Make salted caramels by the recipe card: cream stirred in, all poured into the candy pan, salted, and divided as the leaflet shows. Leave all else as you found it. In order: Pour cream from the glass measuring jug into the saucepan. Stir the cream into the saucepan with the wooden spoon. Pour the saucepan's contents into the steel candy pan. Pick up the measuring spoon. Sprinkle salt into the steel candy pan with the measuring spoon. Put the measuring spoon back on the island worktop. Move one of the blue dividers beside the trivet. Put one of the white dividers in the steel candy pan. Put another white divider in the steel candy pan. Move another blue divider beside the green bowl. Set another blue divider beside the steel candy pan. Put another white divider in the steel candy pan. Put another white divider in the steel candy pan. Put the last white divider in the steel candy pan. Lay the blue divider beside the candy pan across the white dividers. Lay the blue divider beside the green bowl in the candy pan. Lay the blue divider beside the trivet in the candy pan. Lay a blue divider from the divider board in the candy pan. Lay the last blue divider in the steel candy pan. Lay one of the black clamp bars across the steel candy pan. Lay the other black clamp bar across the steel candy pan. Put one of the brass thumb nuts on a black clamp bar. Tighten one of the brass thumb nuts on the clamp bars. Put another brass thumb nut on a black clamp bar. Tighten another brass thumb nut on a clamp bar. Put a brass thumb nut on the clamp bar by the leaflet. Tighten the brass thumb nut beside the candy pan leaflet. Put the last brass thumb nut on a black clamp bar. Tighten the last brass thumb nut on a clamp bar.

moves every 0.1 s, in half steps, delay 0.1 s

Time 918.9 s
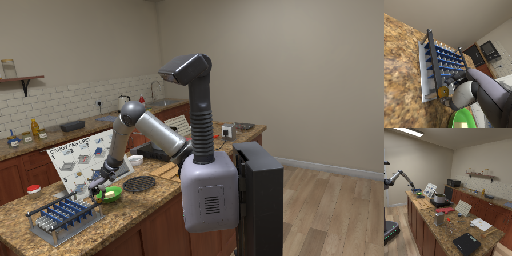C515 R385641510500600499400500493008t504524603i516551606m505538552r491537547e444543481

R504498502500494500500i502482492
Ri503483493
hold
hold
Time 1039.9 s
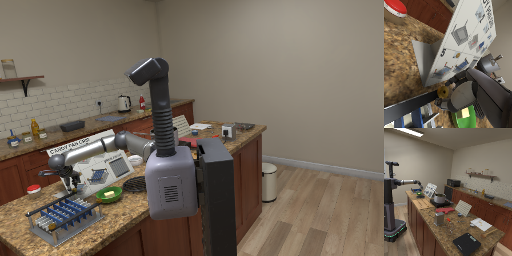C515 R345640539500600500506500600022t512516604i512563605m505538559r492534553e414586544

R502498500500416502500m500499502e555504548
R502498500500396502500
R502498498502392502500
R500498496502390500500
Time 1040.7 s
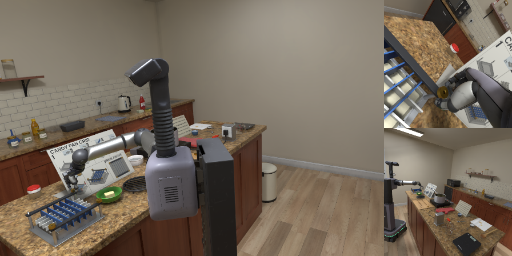C515 R345640539501600500413501549022t513516604i513563605m505536562r492534555e435588559

R500498500500390502500
R500498500500390502500
R498498500500390502500
R498496498500390502500
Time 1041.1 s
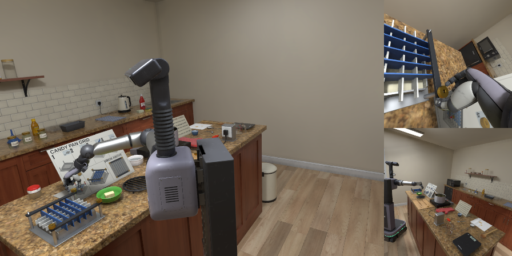C515 R346640539501600500401501483022t513516604i513563605m505536562r492534555e440590561

R498496498500388500500e446502478
R500496496500388500500
R501500494500388500500
R501498494498388502500
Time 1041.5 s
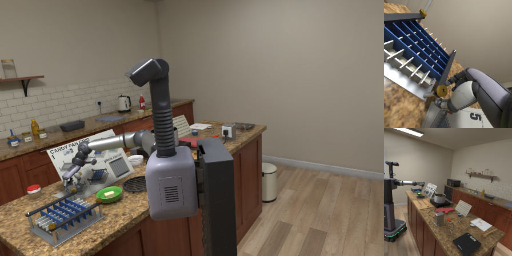C515 R345640539501600501435501424022t513516604i513563605m505536562r492534555e432589557

R501496494498402502500
R502496496500438502500
hold
hold
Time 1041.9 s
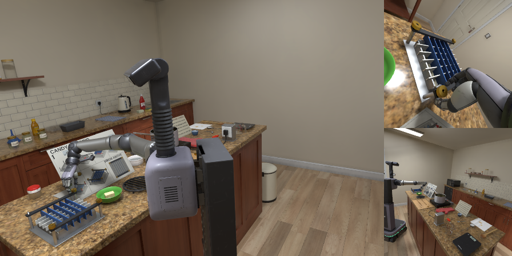C515 R345640538500600499488499401022t513516604i513563605m505536562r492534555e417590548

hold
R502498498500500500500
hold
hold
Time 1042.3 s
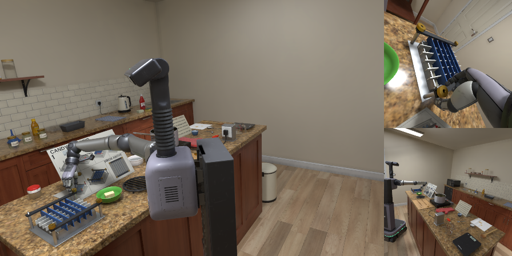C515 R345640539499600500491500400022t513516604i513563605m505536562r492534555e416590547

hold
hold
hold
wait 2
Rt500505500i500494500
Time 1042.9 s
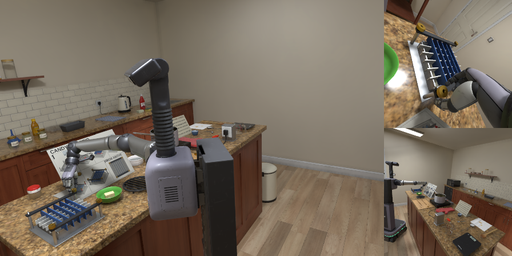C515 R345640539500600500491500400022t513516604i513563605m505536562r492534555e416590547

hold
Ri500494500
Rt500504500i500494500
Ri500494500
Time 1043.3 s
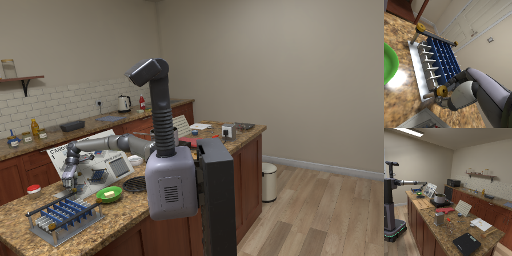C515 R345640539500600500491500400015t513520604i513558606m505536562r492534555e416590547

Rt500504500i500494500
Rt500502500i500499499
Rt500505499i501492498
Rt501512496i502485495m500500498r500500498
Rt502518494i504479492m500500497
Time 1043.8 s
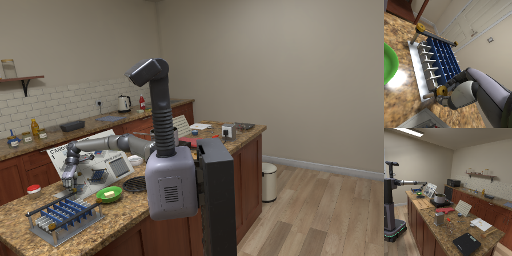C515 R345640539500600500491500400011t513522605i512555606m505536562r492534555e416590547

Rr500500497
Ri503480493m500500497
R502498500500510500500t502517495r500500498
R502498500500542500500m500500497r500500498
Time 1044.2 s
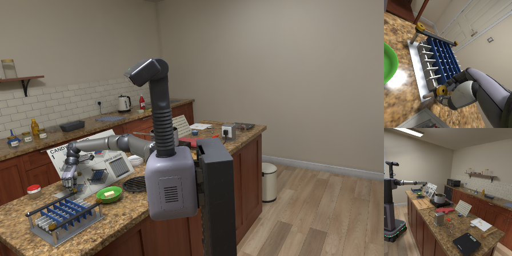C515 R345640538500600500491499400009t513524604i515553606m505537559r492534552e416590547

R502498500500574500500
R502498500500592500500m500500497r500500498e584502559
R502498500500598500500
R502498500500600500500
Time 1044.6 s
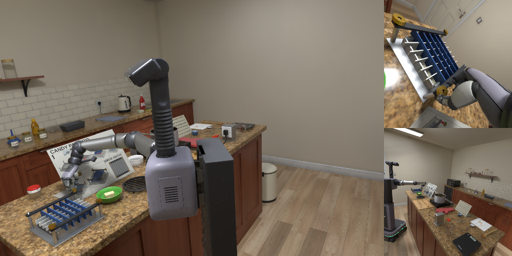C515 R345640539500600500456500410009t513523604i513553606m505537556r492534550e426589554

R502498498500602502500m500501498r500501498
R502498498498602502500
R502498498498600502500
R502498498498600502500
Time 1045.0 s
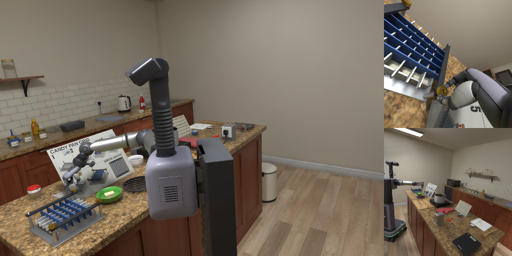C515 R345640539501600501412501453009t513523604i513553606m505537553r492535548e438589560

R500498496500600502500r499501500
R500498496500600502500
R500498496500600502500
R500498496500600502500e458494483
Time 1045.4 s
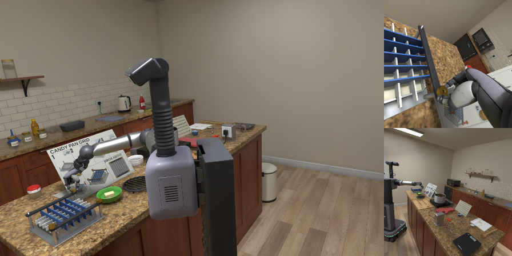C515 R345640539501600500401501512010t512523604i513553606m505538553r491535547e439589561

R500498498500600500500
R500498498502600500500
R500498496502602500500
R500498496502602500500
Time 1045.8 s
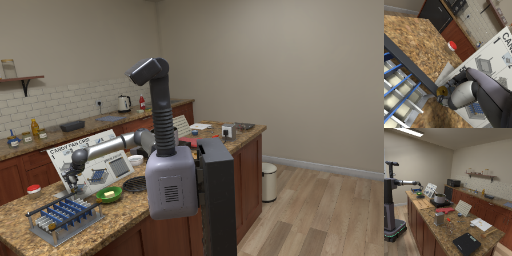C515 R345640539500600499426500568010t512523604i513553606m505538553r491536547e431587557

R500498496500600500500
R500498496500600498500e431500446
R500498496500590498500t505518494i503482493r500501499
R498498496500560498500
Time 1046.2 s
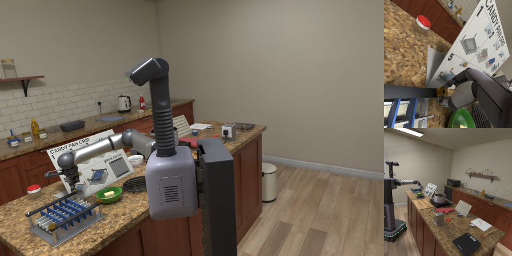C515 R346640539499600500480500598010t511523604i513553606m505538553r491536547e419585549

hold
R500498496
hold
hold
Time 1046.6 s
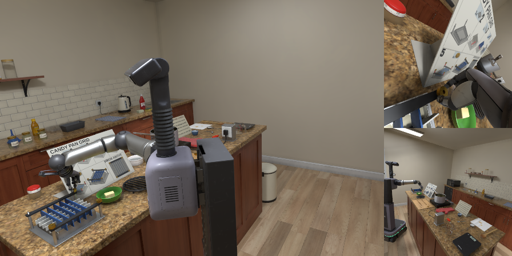C515 R346640539500600500506500600010t512523604i513553606m505538553r491537546e414586544

R498498496
Rt503511497i502489496
Rt500502500i500498500
Rt500499500i500501500
Rt500498500i500502500
Rt501497500i500503500
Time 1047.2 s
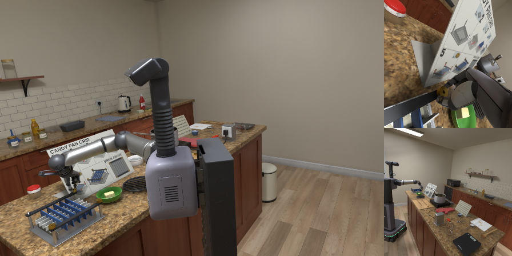C515 R345640539500600500506500600012t512521604i512555606m505538553r491537546e414586544

Rt501494500i500507500m500500501r500499501
Rt501494500i500508499m500500502r500498505
Rt500497500i500505499m500498506r501498506
Rt500499500m500498506r501498506
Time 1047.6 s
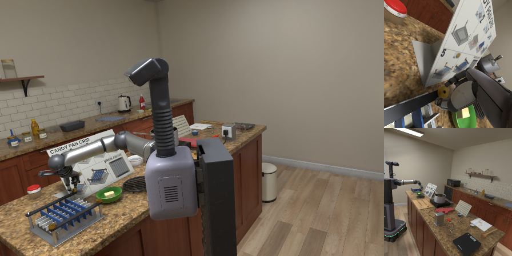C515 R345640539500600500506500600021t513516604i512562605m505537554r491535549e414586544

Rm500499506r500499504
R502498498500486500500m500501504r500500503
R502498498500450502500
R502498500500416502500
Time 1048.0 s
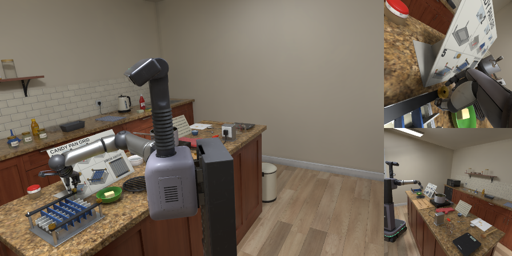C515 R345640539500600500501500600022t513515604i512563605m505536561r492534555e414586544

R502498500500396502500m500500501
R502498498502392500500
R500498496502390500500
R500498496500390500500
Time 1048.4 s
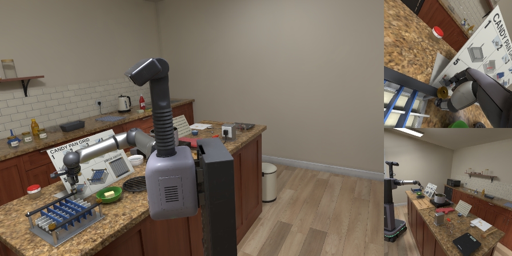C515 R345640539500600500442500581022t513515604i512563605m505536562r492534555e425585553

R502498498500390500500
R502498498500390502500
R502498498500390502500
R500496500500390502500
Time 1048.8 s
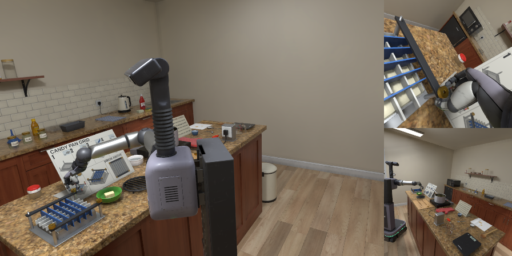C515 R345641539501600500403501525022t513515604i512563605m505536562r492534555e437588560

R498496500500392502500
R498498500500394500500e486504497
R498498500500392500500
R500498498500390502500
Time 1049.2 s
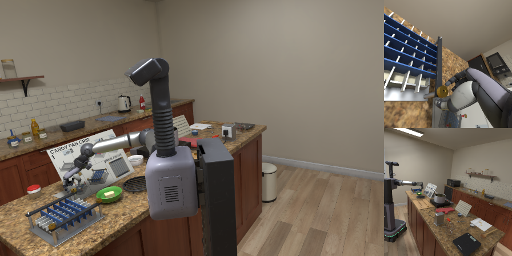C515 R345641539501600501408501460022t513515604i512563605m505536562r492534555e439589561

R500496496498388502500
R500498496500388502500
R499496494500388502500e404506441
R501498494500400502500
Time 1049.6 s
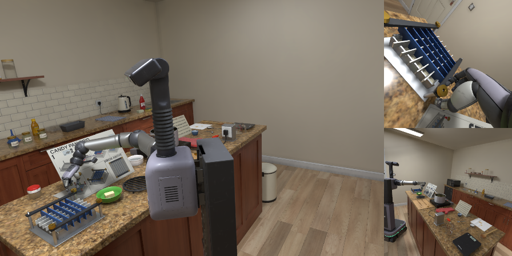C515 R345640539500600501455501411022t513515604i512563605m505536562r492534555e428589555

R503498494498434500500
hold
hold
hold
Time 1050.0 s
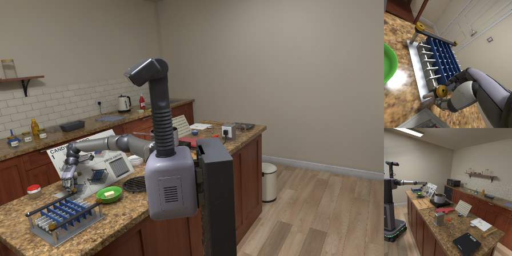C515 R345640538500600499491499400022t513515604i512563605m505536562r492534555e416590547

hold
R500498498
hold
Rt500503500i500497500
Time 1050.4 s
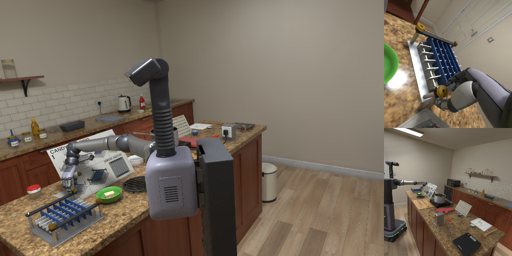C515 R345640539500600499491499400022t513515604i512563605m505536562r492534555e416590547

Rt500505500i500496500
Ri500496500
Rt500504500i500496500
Rt500504500i500496500
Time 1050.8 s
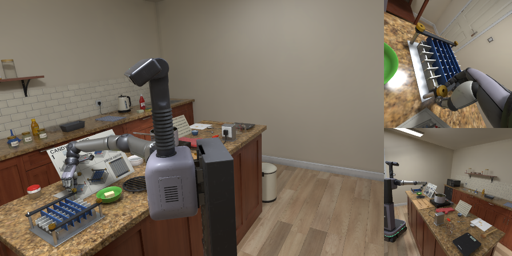C515 R345640539500600499491499400016t513520604i513560605m505536562r492534555e416590546

Rt500504500i500496500
Rt500504500i500496500
Rt500499500i500496500
Rt500503499
Rt501511497i502491497m500500498r500500498
Rt502518495i503485495m500500497
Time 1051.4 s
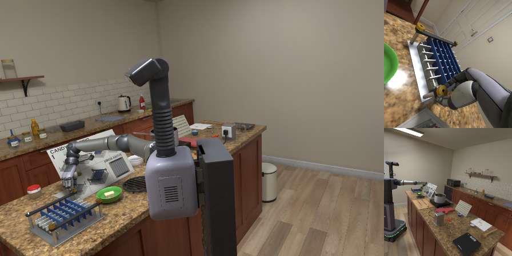C515 R345640539500600499491500400010t512523604i513555605m505536562r492534555e416590547

Rt502518494i503484494r500500497
Rt502518494i502483494m500500497
Rr500500498
R502498498500504500500m500500497r500500498
R502498498502530500500r500500498
R500498498502564500500
